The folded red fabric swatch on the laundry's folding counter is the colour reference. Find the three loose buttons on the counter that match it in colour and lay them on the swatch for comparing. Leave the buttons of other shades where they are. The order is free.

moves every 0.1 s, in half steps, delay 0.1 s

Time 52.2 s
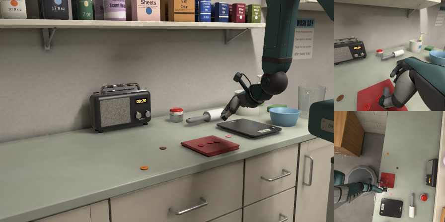C513 R548567520432572513519500598021t517522606i517572608m506543574e588444472

hold
hold
hold
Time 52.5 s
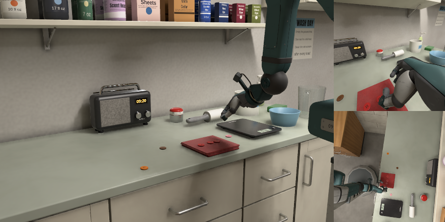C513 R548567520432572513519500598021t517522606i517572608m506543574e588444472

done
